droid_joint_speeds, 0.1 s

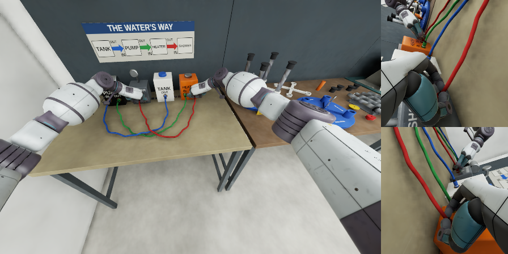R joints 105 16 -77 45 121 -49 -108, 1009 33 41, 54 26 -80, -26 96 13, 0, tips 26 47 131, 27 70 133, 9 56 79. L joints 84 48 -45 71 91 -55 -88, 931 394 42, 56 10 -82, -17 99 1, 0, tips 26 -46 131, 28 -69 133, 9 -56 79. Torso joints 384. Base. Camera 231 5 535, 70 5 -72, 7 -100 0

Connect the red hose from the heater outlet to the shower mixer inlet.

[0.00, -0.05, 0.03, -0.08, 0.00, -0.03, -0.04, 1.00, -0.018, -0.082, 0.060, -0.029, 0.080, 0.070, 0.000, -0.003, 0.024, 0.04, -0.04, 0.00, -0.08, 0.00, -0.03, -0.04, 1.00, -0.012, 0.080, 0.045, -0.017, -0.089, 0.071, 0.000, 0.010, 0.031, -0.001, 0.000, 0.000, 0.00]
